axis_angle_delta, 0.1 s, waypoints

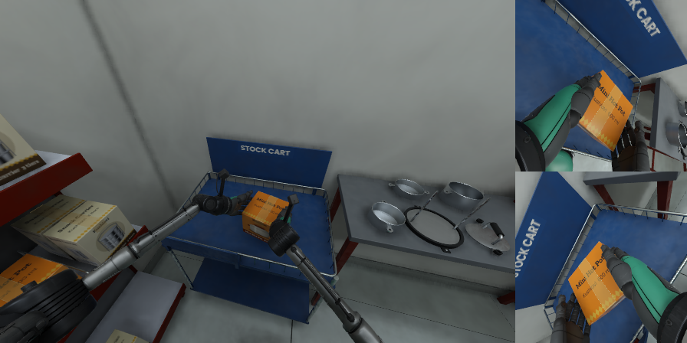R 521 -37 914, 74 57 -36, 31 -76 -57, 29, tips 55 104 74, 26 143 97, 4 153 102, -18 144 98, -40 123 85. L 533 -9 917, -8 -93 -35, -81 -15 57, 29, tips 56 -104 74, 27 -143 97, 4 -153 103, -18 -144 98, -40 -123 85. Base. Head 0 36. Camera 102 0 1428, 79 0 -61, 0 -100 0

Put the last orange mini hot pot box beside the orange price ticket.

right position: -0.6 0.5 3.4; rotation: 0.13 -0.09 0.99 11.1; gripper: 1.4; thumb: 0.1 0.0 -0.1; index: 0.0 -0.5 0.6; middle: 0.0 -0.4 0.4; ring: 0.2 -0.3 0.4; little: 0.2 -0.3 0.3
left position: -1.9 -0.9 3.0; rotation: -0.18 0.12 0.98 8.2; gripper: 1.4; thumb: -0.1 0.0 0.0; index: 0.1 0.8 0.8; middle: 0.0 0.6 0.7; ring: 0.0 0.5 0.6; little: 0.0 0.1 0.2
base: 0.0 0.0 0.0
